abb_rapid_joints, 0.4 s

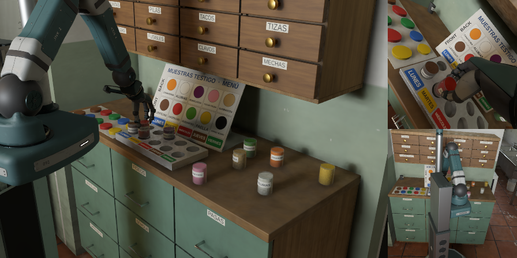R joints -90 34 119 -11 0, 47 527 940, 0 0 -100, 0 100 0, 37, tips 16 21 124, 22 73 125, 4 73 125. Torso joints 707. Base. Camera 893 -644 1500, -44 81 -38, 88 47 0
MoveAbsJ [-89.7,34.3,119.4,-10.9,0.0], vmax, fine, tool0;
g_MoveTo 37.1;
Set_thumb [15.9,21.4,124.2];
Set_index [21.6,73.5,125.4];
Set_middle [3.8,73.5,124.9];
Set_torso [707.5];
Set_base [0.0,0.0,0.0];

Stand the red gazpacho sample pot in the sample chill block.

MoveAbsJ [-89.8,35.4,119.6,-12.4,0.6], vmax, fine, tool0;
g_MoveTo 22.4;
Set_thumb [17.6,47.5,116.1];
Set_index [20.7,55.5,120.4];
Set_middle [4.7,65.5,122.0];
Set_base [0.2,0.0,0.0];
